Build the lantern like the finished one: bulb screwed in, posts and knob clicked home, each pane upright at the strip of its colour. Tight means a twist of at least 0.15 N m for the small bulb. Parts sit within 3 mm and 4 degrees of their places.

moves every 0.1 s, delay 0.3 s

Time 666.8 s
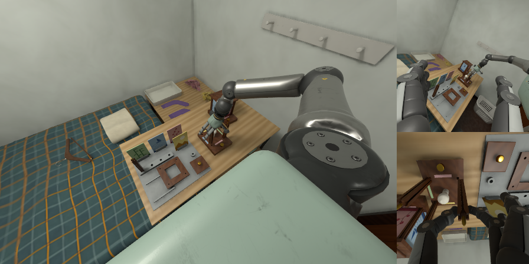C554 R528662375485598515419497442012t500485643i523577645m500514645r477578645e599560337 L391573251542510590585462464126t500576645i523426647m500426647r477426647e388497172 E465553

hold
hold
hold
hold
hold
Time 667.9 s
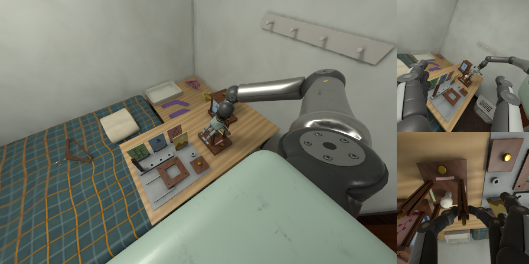C554 R529667375484598516418496442012t500485643i523577645m500514645r477578645e600561336 L391573251542510590585462464126t500576645i523426647m500426647r477426647e389497172 E465553

R500505499
R500505499e494499504
R501504499e496498503
R500503499e497500502
Re498502501
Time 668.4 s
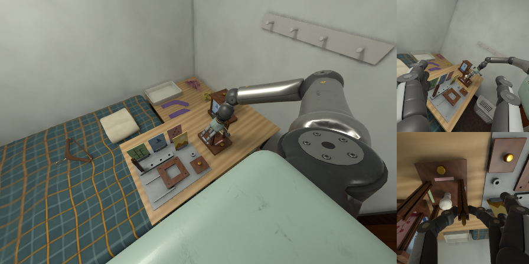C554 R529670375484597516419496442012t500485643i523577645m500514645r477578645e599562337 L391573251542510590585462464126t500576645i523426647m500426647r477426647e389497172 E465553

hold
hold
hold
R501503499
R501505499
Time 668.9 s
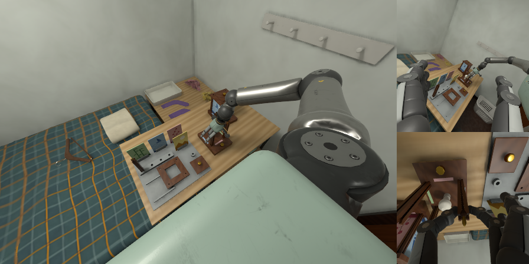C554 R529671375484597516419496442012t500485643i523577645m500514645r477578645e599562337 L391573251542510590585462464126t500576645i523426647m500426647r477426647e389497172 E465553

R502507499
R502509498
R503512498t500533480r500499500
R504514499
R502515498
R502517498
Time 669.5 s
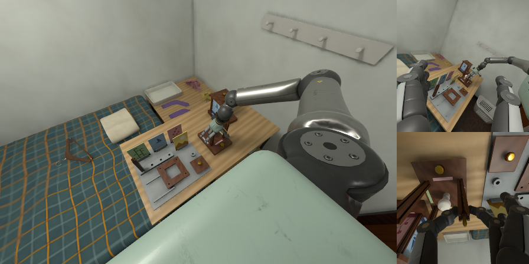C553 R529671376484597517419496442011t500485643i523577645m500514645r477578645e598562338 L391573252542509590585462464126t500576645i523426647m500426647r477426647e389497173 E465553

R500501502500500500500
hold
R500501502t500535478m500451461
hold
hold
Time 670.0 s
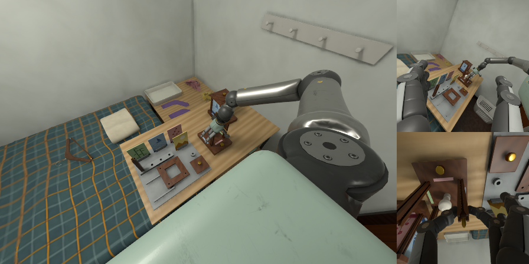C554 R529671376483597517418496442012t500484643i523577645m500514645r477577645e599562337 L391573252542510590585462464126t500576645i523426647m500426647r477426647e389497172 E465553

hold
R500500502t500530483m500456469
R500497501t500514494m500479490
R500491501t500499500m500499500
R501481500m500499500 L501500499
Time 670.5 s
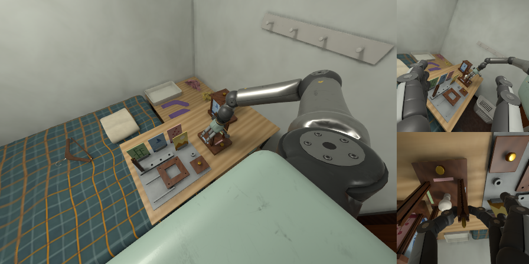C553 R529671376483597517418496442012t500484643i523577645m500514645r477577645e599562337 L391573251542510590585462464126t500576645i523426647m500426647r477426647e389497173 E465553

R502465499m500499499
R501457495t500500499m500499499
R487462489501500500500t500497500i500506497m500503500r500506497
R472472484t500492501i500512494m500508501r500513493
R459484481501500500500t500488502i500518490m500512501r500518490
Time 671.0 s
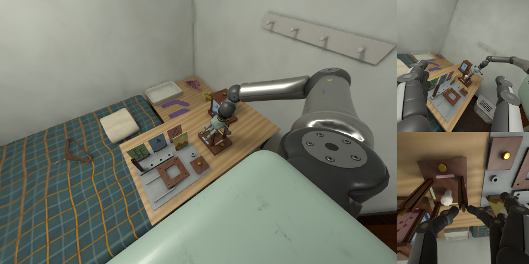C554 R529659375483597518418496442014t500483643i523577645m500515645r477577645e603558334 L391573251542510590585462464126t500576645i523426647m500426647r477426647e389497172 E465553

R452493479t500486502i500515491m500513501r500515491e464501523
R450498477501500500500i500511493m500510501r500510493
R450498476502500500500i500508494m500506500r500508494
R452499475i500507495r500507495
R452499475501500501500
